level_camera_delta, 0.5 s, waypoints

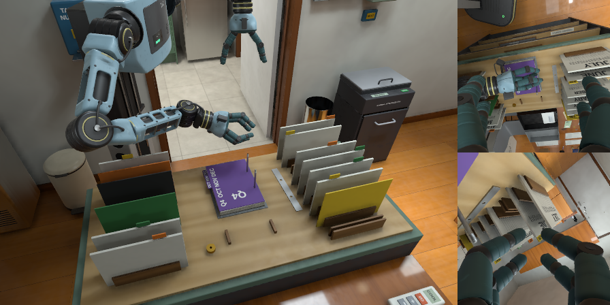R 57 602 815, 93 36 3, 17 -51 84, 17, tips 19 -17 131, 19 17 131, -19 16 131, -19 -17 131. L 40 395 934, 1 97 -23, 100 0 6, 112, tips 19 66 131, 19 -66 131, -19 -66 131, -19 66 131. Base. Camera 768, -1 65 76, 100 2 0

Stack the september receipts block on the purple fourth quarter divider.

R597487423452456530499t500500500i500500500m500500500r500500500 L500500500500500500500 B500500500
